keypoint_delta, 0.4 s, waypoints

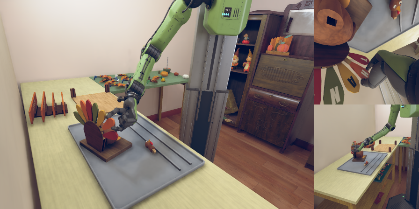R -144 311 577, -54 -11 -83, 51 74 -43, 17, tips 15 25 124, 15 68 125, 7 45 63, -10 43 56. Base. Camera 495, 2 37 93, 100 -6 0

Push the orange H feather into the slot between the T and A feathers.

R497503502506513494491492507t502523493i503477493m500500500 B500500500
